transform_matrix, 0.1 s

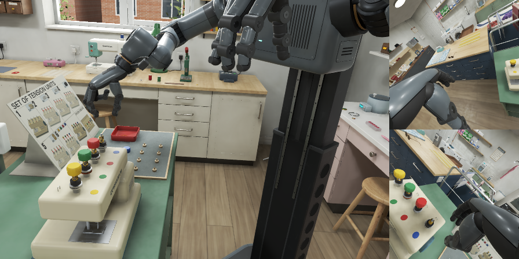R 545 -267 289, 1 0 -100, 93 -37 1, 35, tips 17 21 124, 26 73 124, 6 73 125, -13 40 67. L 549 260 541, 0 0 -100, -100 0 0, 96, tips 17 13 122, 29 -106 123, 6 -107 125, -18 -107 121. Camera 858 515 597, -59 -70 -40, -78 62 6
right matrix: 0.371 0.929 0.012 0.545 0.929 -0.371 -0.004 -0.267 0.001 0.013 -1.000 0.289; gripper: 0.035; thumb: 0.017 0.021 0.124; index: 0.026 0.073 0.124; middle: 0.006 0.073 0.125; ring: -0.013 0.040 0.067
left matrix: 0.000 -1.000 -0.002 0.549 -1.000 0.000 -0.002 0.260 0.002 0.002 -1.000 0.541; gripper: 0.096; thumb: 0.017 0.013 0.122; index: 0.029 -0.106 0.123; middle: 0.006 -0.107 0.125; ring: -0.018 -0.107 0.121

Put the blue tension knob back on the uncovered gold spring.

right matrix: 0.372 0.928 0.008 0.512 0.928 -0.372 -0.003 -0.312 0.000 0.009 -1.000 0.273; gripper: 0.038; thumb: 0.017 0.020 0.124; index: 0.026 0.074 0.124
left matrix: -0.002 -1.000 -0.001 0.549 -1.000 0.002 0.000 0.257 0.000 0.001 -1.000 0.541
